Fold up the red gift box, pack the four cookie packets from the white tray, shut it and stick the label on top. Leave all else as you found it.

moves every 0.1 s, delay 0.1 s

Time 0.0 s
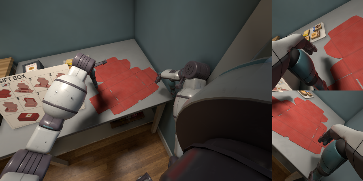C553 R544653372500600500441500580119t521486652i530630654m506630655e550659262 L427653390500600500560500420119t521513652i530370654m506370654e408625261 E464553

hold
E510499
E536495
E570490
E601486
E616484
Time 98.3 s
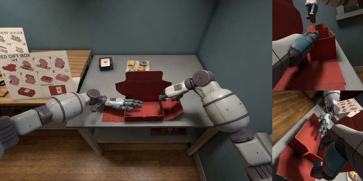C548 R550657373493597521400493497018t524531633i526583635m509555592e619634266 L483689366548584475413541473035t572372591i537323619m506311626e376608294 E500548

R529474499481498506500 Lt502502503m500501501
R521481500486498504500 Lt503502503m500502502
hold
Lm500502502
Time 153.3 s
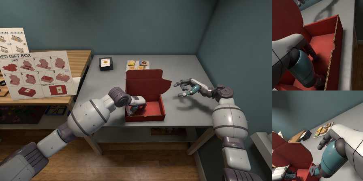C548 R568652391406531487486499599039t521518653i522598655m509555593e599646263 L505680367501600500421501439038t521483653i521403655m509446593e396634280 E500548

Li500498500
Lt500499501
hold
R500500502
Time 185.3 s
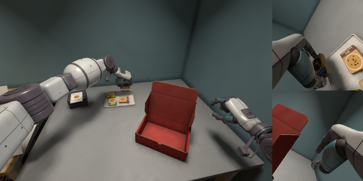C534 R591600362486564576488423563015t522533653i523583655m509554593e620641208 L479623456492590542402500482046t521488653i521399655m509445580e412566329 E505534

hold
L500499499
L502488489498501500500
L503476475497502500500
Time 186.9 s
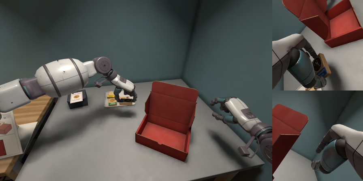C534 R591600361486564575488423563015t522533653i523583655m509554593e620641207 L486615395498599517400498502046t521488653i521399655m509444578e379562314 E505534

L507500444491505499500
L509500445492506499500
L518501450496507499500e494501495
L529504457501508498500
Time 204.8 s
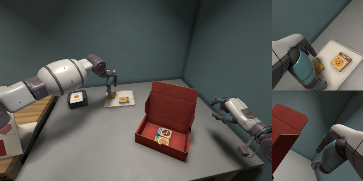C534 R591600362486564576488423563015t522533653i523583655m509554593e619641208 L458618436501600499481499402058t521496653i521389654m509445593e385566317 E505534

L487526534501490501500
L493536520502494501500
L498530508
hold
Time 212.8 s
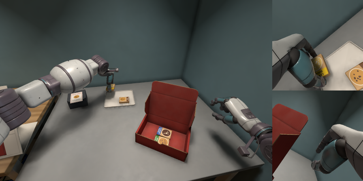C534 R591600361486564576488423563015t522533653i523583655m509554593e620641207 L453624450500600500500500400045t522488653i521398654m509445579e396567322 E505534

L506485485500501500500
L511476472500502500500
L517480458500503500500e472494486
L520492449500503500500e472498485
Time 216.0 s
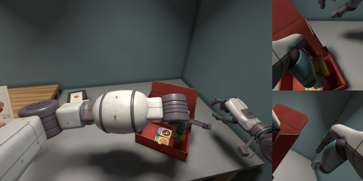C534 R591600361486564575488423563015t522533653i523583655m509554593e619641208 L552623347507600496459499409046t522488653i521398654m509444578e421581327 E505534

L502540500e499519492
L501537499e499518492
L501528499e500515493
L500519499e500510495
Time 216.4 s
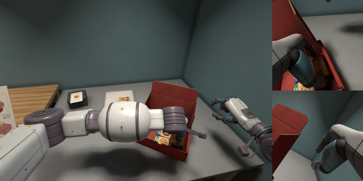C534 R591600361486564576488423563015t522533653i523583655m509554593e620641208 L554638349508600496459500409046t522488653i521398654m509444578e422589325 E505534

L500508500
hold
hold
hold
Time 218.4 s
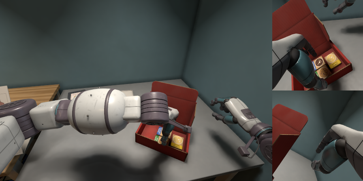C534 R591600362486564576488423563015t522533653i523583655m509554593e620641208 L534616342506600498449502414057t521495653i521389655m509446592e401576322 E505534

L448500524501515502500e445483474
L448499524501514502500e450482473
L448500524501514502500e456483473
L448501524501514502500e460484473
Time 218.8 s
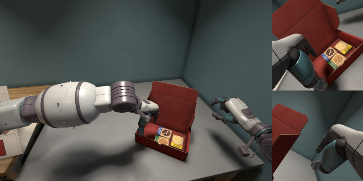C534 R591600362486564576488423563015t522533653i523583655m509554593e620641207 L513616352503600499432501426057t521495653i521389655m509446593e379569312 E505534

L452501529501514501500e468486477
L458500535502514501500
L470501544502514502500
L481502551503513502500
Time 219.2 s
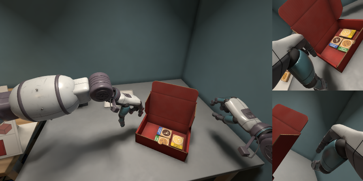C534 R591600361486564576488423563015t522533653i523583655m509554593e620641208 L493616363501600501419501442057t521495653i521389655m509446593e366563303 E505534

L489503555504512502500
L491503556504512502500e519500516
L492502555504512501500e522500518
L492502555505511501500e524501519
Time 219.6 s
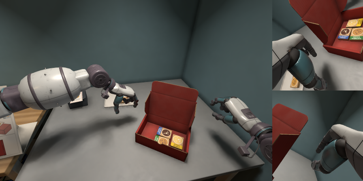C534 R591600361486564575488423563015t522533653i523583655m509554593e619641207 L486617384499600506410501457057t521495653i521389655m509446593e370563307 E505534

L492504555505511502500e527504519
L492502555505511502500e531504521
L492503555505511502500e534503521
L492504555505511502500e538503522
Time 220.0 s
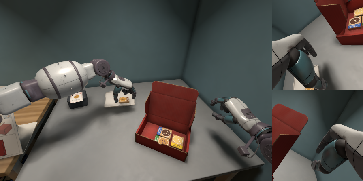C534 R591600362486564576488423563015t522533653i523583655m509554593e620641208 L483617407499599511404502473057t521495653i521389655m509446593e382564315 E505534

L492507553505511502500e541502522
L493514548504510502500
L495528535503507502500
L497537520503504501500
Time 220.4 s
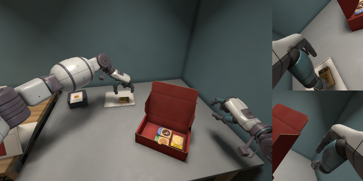C534 R591600362486564575488423563015t522533653i523583655m509554593e619641208 L480620429499599517401501488057t521495653i521389655m509446593e398566324 E505534

L498529508502502501500
hold
hold
hold
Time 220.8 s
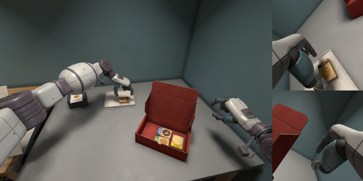C534 R591600361486564575488423563015t522533653i523583655m509554593e620641207 L479630435500598519400501493057t521495653i521389655m509446593e406571326 E505534

hold
hold
L498511500
L496521499500499500500
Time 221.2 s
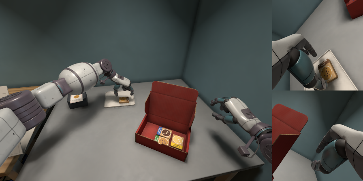C534 R591600361486564576488423563015t522533653i523583655m509554593e620641207 L479630434499598519400501492057t521495653i521389655m509446593e405571326 E505534

L497525499e501509498
L499519501
L500517500
L500516499
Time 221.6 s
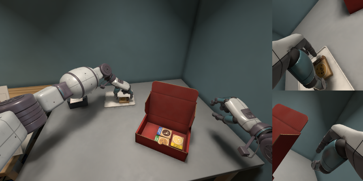C534 R591600362486564576488423563015t522533653i523583655m509554593e620641207 L478638434499598519400501492057t521495653i521389655m509446593e406574325 E505534

L499510500
hold
hold
L500500500
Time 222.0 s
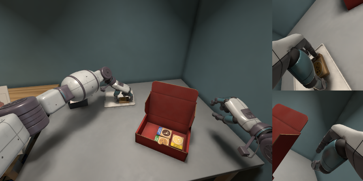C534 R591600362486564576488423563015t522533653i523583655m509554593e620641208 L478643434499598519400501491057t521495653i521389655m509446593e407576325 E505534

hold
Lt500497500i500503500
Lt500494500i500507500
Lt500491500i500505500
Lt500496500i500505500
Lt500497500i500505500
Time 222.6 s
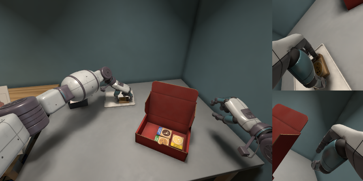C534 R591600362486564576488423563015t522533653i523583655m509554593e620641208 L478643434499598519400500491048t521489653i521395655m509446593e407576325 E505534

Lt500499500i500503500
Lt500493500i501507500m500500497
Lt501487499i502512499m500501496
L500498500t501486499i502513499m500501496
L500495500t501484499i501515499m500500496
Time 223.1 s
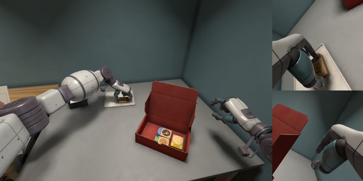C534 R591600362486564576488423563015t522533653i523583655m509554593e620641208 L478643434499598519400500491045t521488653i522398654m509446590e407576325 E505534

L500487500m500500496
L500476500m500500496
L500464500m500500496
L500455500e492477503
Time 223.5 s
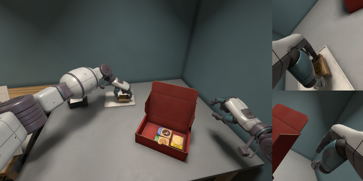C534 R591600361486564576488423563015t522533653i523583655m509554593e620641207 L478636434499598519400501491044t521487653i521398654m509446585e405574325 E505534

L501461500m500500496e494479503
L500478500
L500497499
Lm500499498
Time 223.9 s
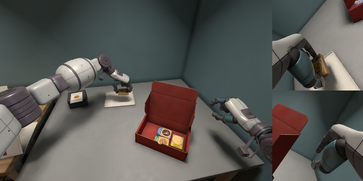C534 R591600362486564576488423563015t522533653i523583655m509554593e619641208 L478624434499598519400500491045t521487653i521398654m509446581e403567326 E505534

hold
L501497498
L503486486499497500500
L504476472498494499500
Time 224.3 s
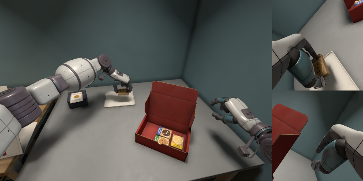C534 R591600361486564576488423563015t522533653i523583655m509554593e620641207 L478623434499598519400500491045t521487653i521398654m509445579e403567325 E505534

L506479458497491499500
L507490449496490498500e458493480
L509498445496489498500
L509499445495489498500
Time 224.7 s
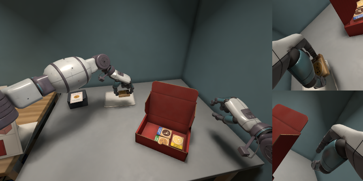C534 R591600362486564576488423563015t522533653i523583655m509554593e620641208 L481617416498599515402501478045t521487653i521398654m509445579e389564319 E505534

L510499444495489498500
L510499445495489498500
L509499444495488498500e474495481
L509499445495488498500e476494482
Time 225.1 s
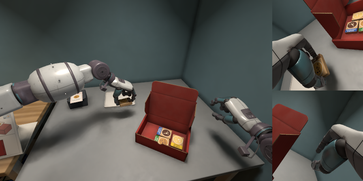C534 R591600362486564576488423563015t522533653i523583655m509554593e620641207 L485616393498600509407501463045t521487653i521398654m509445579e375563310 E505534

L509498445495489498500e479496483
L510500446495489498500e484500486
L514500450497486499500e490501491
L520500455498484500500
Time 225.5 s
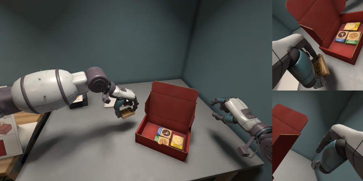C534 R591600361486564576488423563015t522533653i523583655m509554593e620641207 L489616371499600503415501447045t521487653i521398654m509445579e366562304 E505534

L525499465499482501500
L528500475500481503500
L530501483502481503500
L531501487503481503500
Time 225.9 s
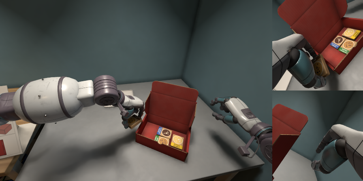C534 R591600361486564576488423563015t522533653i523583655m509554593e620641208 L499616358496600502431499427045t521487653i521398654m509445579e369564306 E505534

L531501488503481504500e542508528
L532501491503481504500e548506530
L536505504502485504500e551506529
L537510517502490503500e550508525
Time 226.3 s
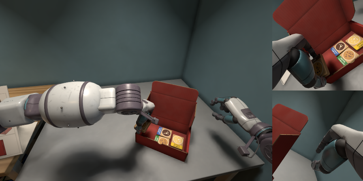C534 R591600361486564576488423563015t522533653i523583655m509554593e620641208 L511616354492600505453500412045t521487653i521398654m509445579e385567316 E505534

L531519525501495502500e539510516
L521528523e525513508
L508534516e511516500
L500539507e502519495
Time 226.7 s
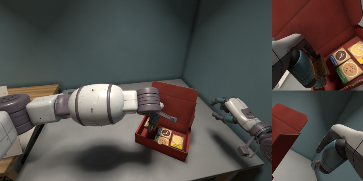C534 R591600361486564575488423563015t522533653i523583655m509554593e619641207 L522624362489599505459500409045t521487653i521398654m509445579e400572323 E505534

L496539503501500500500e497519492
L496537502e497518493
L497528501e497514494
L498520500e498510496
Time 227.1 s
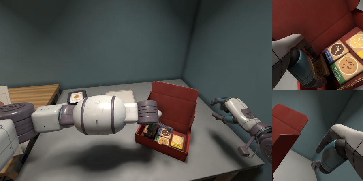C534 R591600361486564575488423563015t522533653i523583655m509554593e620641207 L521639364489599505459500409045t521487653i521398654m509445579e401579321 E505534

L499508501
hold
hold
Lt500489500i501510500m500499500
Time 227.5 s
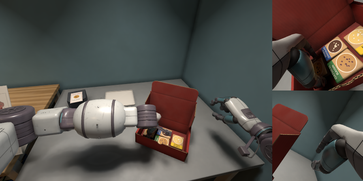C534 R591600361486564576488423563015t522533653i523583655m509554593e620641208 L521643364489599505459500409045t521487653i521398654m509445579e401581320 E505534

L500500500t500496500i500504500m500499500
L500499500t500501500i500500499m500501500
L500497500i500499500m500501500
L501491500t500501500
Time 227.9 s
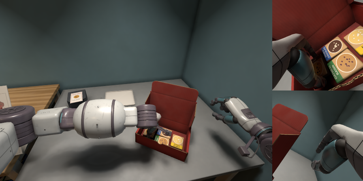C534 R591600361486564576488423563015t522533653i523583655m509554593e620641208 L521643364489599505459500409047t521489653i521397654m509445579e401581320 E505534

L502482499
L503468498t500503500i500498500e501484506
L502457497t500506500i500494500m500500504e501477508
L499452492m500500507e499475507
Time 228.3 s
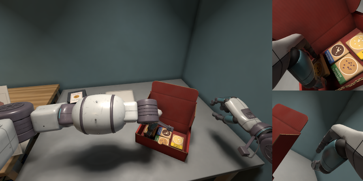C534 R591600361486564576488423563015t522533653i523583655m509554593e620641207 L521633363489599506459501409050t521491653i521395654m509445579e401578321 E505534

L493456486t500502500i501497500m500501509e493479503
L482466475t500499500m500500508e482484496
L475479468i500501500m500500506e475490491
L480491475m500499504
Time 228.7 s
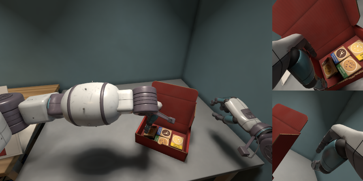C534 R591600361486564576488423563015t522533653i523583655m509554593e619641207 L517618356489599506459501409055t521494653i522390654m509446590e397570322 E505534

Lm500500502
hold
L502501501m500500501
hold
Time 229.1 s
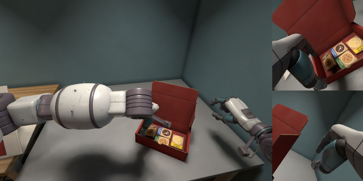C534 R591600361486564576488423563015t522533653i523583655m509554593e620641207 L514616352489599506459501409055t521494653i521391654m509446592e392569320 E505534

L499500500
R499501499 L499501500
Re498494496 Le499496498
Re497490494 Le500493496
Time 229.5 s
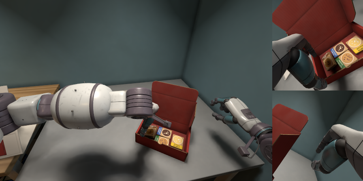C534 R591600361486564576488423563015t522533653i523583655m509554593e620641208 L513616352489599505459500409055t521493653i521391654m509446593e392569320 E505534

R501500501e497486493 L500500500e499490495
Re497486491 Le499491494
R500502500e496483490 Le499487494
Re496480490 L500502500e500485493
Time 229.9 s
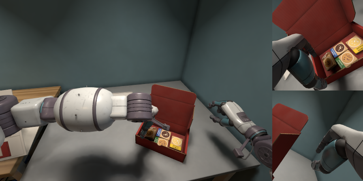C534 R591607364486564576488423563015t522533653i523583655m509554593e619643207 L514623354489599505459500409055t521493653i521391654m509446593e392572321 E505534

Re496478489 Le500484492
Re497477490 Le500483490
R501502500e497476490 Le501482490
Re498475490 Le501481489
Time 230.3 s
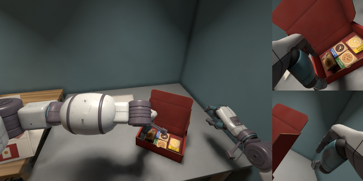C534 R591618368486564576488423563015t522533653i523583655m509554593e618645207 L514634359489599505459500409055t521493653i521391654m509446593e393576322 E505534

Re498475491 Le502480489
Re499475492 Le502479488
R500501499e500476493 Le503480488
R500499500e500478494 L500500499e503481488
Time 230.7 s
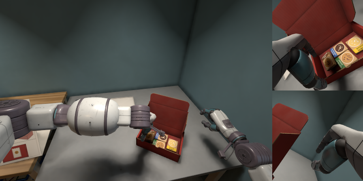C534 R592629376486564576488423563015t522533653i523583655m509554593e618647211 L515645366489599505459500409055t521493653i521391654m509446593e394579325 E505534

R500500500e500481496 L500500499e503484489
R501499500e500485497 L500499500e502486491
Re501488498 L500499500e502489493
R500498500 Le501492495
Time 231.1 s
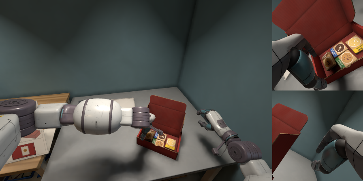C534 R593637383486564576488423563015t522533653i523583655m509554593e618647216 L515653373489599505459500409055t521493653i521391654m509446593e397580328 E505534

L500497501
L499499500
hold
R500497501 L500498501
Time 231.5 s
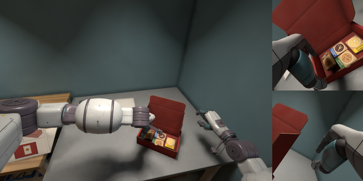C534 R593639384486564575488423563015t522533653i523583655m509554593e618646217 L515655374489599505459500409055t521493653i521391654m509446593e397580329 E505534

hold
hold
L509500503499500498500i500502500
L517502505498500496500t500496500i500505500
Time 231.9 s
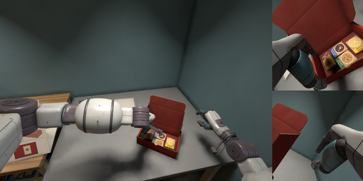C534 R593638384486564575488423563015t522533653i523583655m509554593e618646218 L515655375489599505459500409055t521493653i521391654m509446593e397580329 E505534

L522504506498500495500t500492500i500508500
L522505507498500495500t500490500i500510500e514505503
L521506507498500495500t500489500i500511500
L519507507498500496500t500490500i501511500
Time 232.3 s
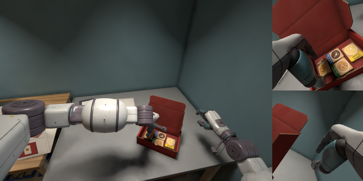C534 R593638385486564575488423563015t522533653i523583655m509554593e618646218 L524657377495600502459500409041t521485653i521401655m509446593e402583330 E505534

L516514505499500497500t500491500i501511500
L512516507500500497500t500491500i501506500
L509518507t500491500i500505500
L506518506t500497500i500504500e508508500
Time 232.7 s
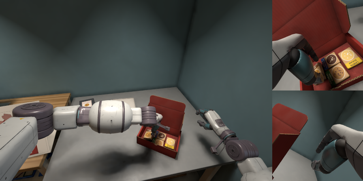C534 R593639385486564575488423563015t522533653i523583655m509554593e618646218 L531662380500600500459500409024t521473653i522412655m509446593e407586331 E505534

L504520505t500496500
L504518505t500497499i500503499m500500499
L502517503500500500500t500499500i500501500m499500500
L501514501t500498500i500502500
